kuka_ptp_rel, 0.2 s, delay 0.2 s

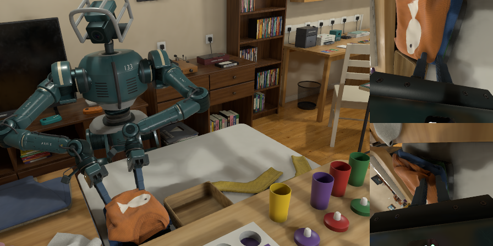R joints 64 44 -80 104 38 -50 -33, 570 -121 840, 65 30 -70, -69 -14 -71, 20. L joints 78 16 -100 98 -151 76 12, 544 -3 843, 72 -4 -69, -69 -12 -71, 20. Torso joints 341. Base. Camera 1440 -95 1496, -87 26 -42, 31 95 -6

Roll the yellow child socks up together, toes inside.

R: PTP_REL {A1 0.03, A2 0.88, A3 0.19, A4 1.43, A5 0.04, A6 -0.56, A7 0.28}
L: PTP_REL {A1 0.16, A2 0.22, A3 0.13, A4 1.51, A5 0.02, A6 1.17, A7 0.51}
